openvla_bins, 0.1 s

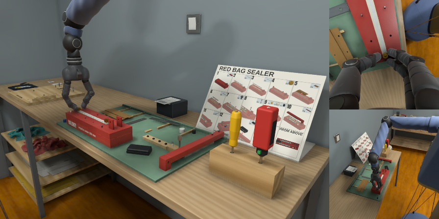R -378 -21 1085, 0 96 29, -89 13 -43, 15, tips 0 -19 176, 15 18 178, -15 17 178. Camera 406, 0 -95 -30

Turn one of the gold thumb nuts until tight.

127 128 128 128 92 116 24 128 128 128 128 128 128 128 128 128
